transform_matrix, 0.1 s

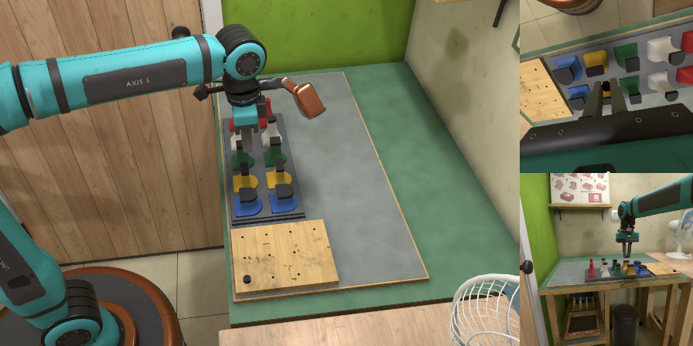R 530 160 128, 1 -1 -100, -3 100 -1, 13. Base. Camera 520 -623 823, 3 70 -71, 100 -8 -4
matrix: -1.000 -0.029 0.008 0.530 -0.029 1.000 -0.009 0.160 -0.008 -0.009 -1.000 0.128; gripper: 0.013
base: 0.000 0.000 0.000

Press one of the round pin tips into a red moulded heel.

matrix: -1.000 -0.029 0.005 0.525 -0.029 1.000 0.000 0.226 -0.005 0.000 -1.000 0.135; gripper: 0.000
